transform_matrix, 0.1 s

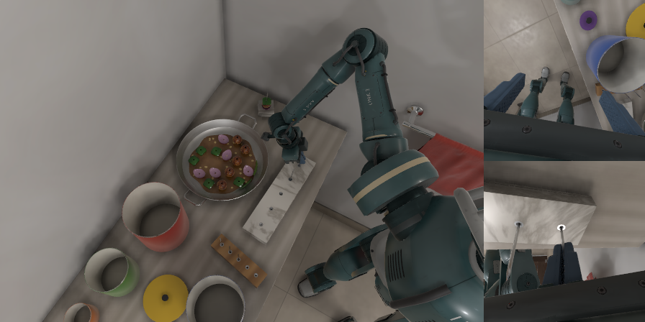R 63 -476 77, -37 25 -89, -57 -82 1, 3. L 480 -11 302, 0 0 -100, 0 -100 0, 110. Base. Camera 474 -89 1083, -20 -41 -89, -91 42 1
right matrix: 0.732 -0.570 -0.374 0.063 -0.511 -0.822 0.252 -0.476 -0.451 0.007 -0.892 0.077; gripper: 0.003
left matrix: 1.000 0.001 -0.001 0.480 0.001 -1.000 0.001 -0.011 -0.001 -0.001 -1.000 0.302; gripper: 0.110
base: 0.000 0.000 0.000

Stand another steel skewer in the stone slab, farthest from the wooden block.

right matrix: 0.727 -0.577 -0.372 0.063 -0.518 -0.817 0.255 -0.476 -0.451 0.007 -0.892 0.077; gripper: 0.015
